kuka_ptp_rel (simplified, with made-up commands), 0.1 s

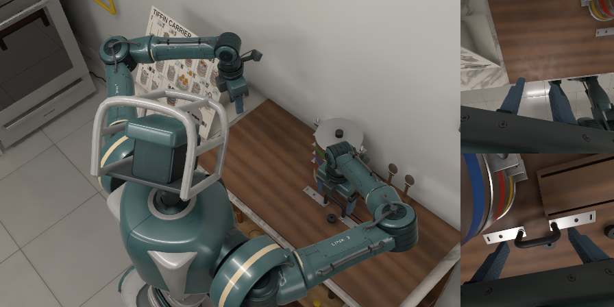R joints 92 24 -111 92 92 -70 67, 470 -85 76, 0 0 -100, 0 -100 0, 95. L joints 115 57 -102 110 106 -94 32, 417 253 274, 0 -1 -100, -35 -94 1, 40. Torso joints 384. Base. Camera -217 -587 1378, 36 51 -78, 74 -67 -10

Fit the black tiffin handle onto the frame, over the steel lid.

R: PTP_REL {A1 -0.61, A2 -0.40, A3 -0.12, A4 -0.69, A5 -0.30, A6 0.26, A7 -0.15}
R: GRIP(54.7)
